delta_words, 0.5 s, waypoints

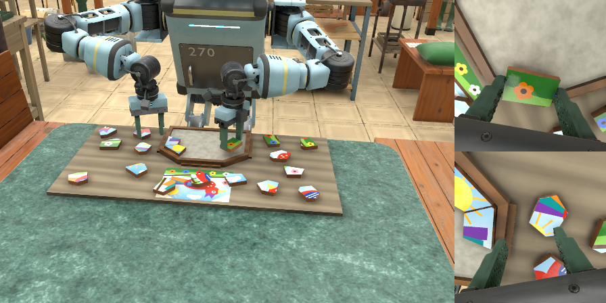R -231 648 1234, 0 100 1, -95 0 -31, 59. L 27 644 1179, 0 100 1, 63 -1 77, 63. Base. Camera 716, 1 50 87, 100 -2 0

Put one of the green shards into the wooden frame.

R left 103 down 2 away 52 cw 29 L left 104 up 1 away 85 cw 34 close 10 B500500500
